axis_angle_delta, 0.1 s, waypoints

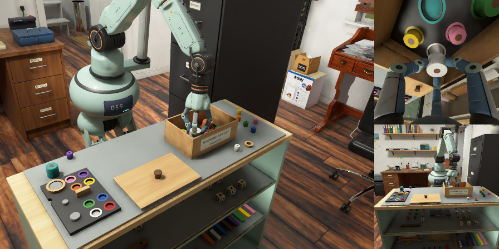R 515 92 892, 13 -12 -98, 96 26 10, 39, tips 0 -27 146, 24 14 146, -24 14 146. Base. Camera 1259 -538 1506, -67 53 -52, 59 81 6

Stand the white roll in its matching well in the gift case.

position: 0.0 0.0 -0.2; gripper: 2.5; thumb: 0.0 0.9 -0.3; index: -1.1 -0.8 -0.4; middle: 1.1 -0.6 -0.4
base: 0.0 0.0 0.0
